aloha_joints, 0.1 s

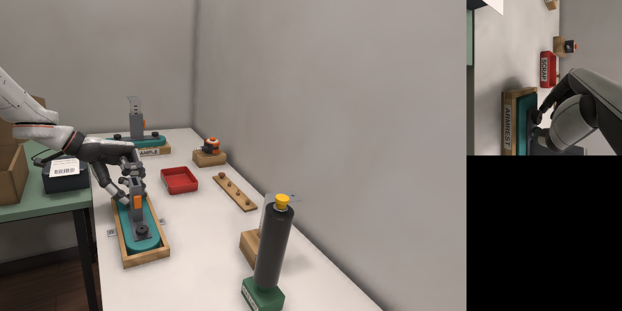R joints -36 10 132 -102 52 60, 546 116 60, 22 -65 -72, 94 33 -1, 12, tips 21 35 176, 23 90 179, 8 47 117, -14 61 80, -30 59 72. Torso joints 378. Base. Camera 252 -506 494, 68 62 -40, 70 -71 10
[-0.630, 0.181, 2.312, -1.775, 0.904, 1.049, 0.09, 0.021, 0.035, 0.176, 0.023, 0.090, 0.179, 0.008, 0.047, 0.117, -0.014, 0.061, 0.080, -0.030, 0.059, 0.072, 0.378, 0.000, 0.000, 0.000]

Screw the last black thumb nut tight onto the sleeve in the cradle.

[-0.674, 0.220, 2.260, -1.741, 0.940, 1.022, 0.09, 0.021, 0.034, 0.176, 0.023, 0.090, 0.180, 0.008, 0.047, 0.117, -0.014, 0.061, 0.079, -0.029, 0.059, 0.072, 0.378, 0.000, 0.000, 0.000]
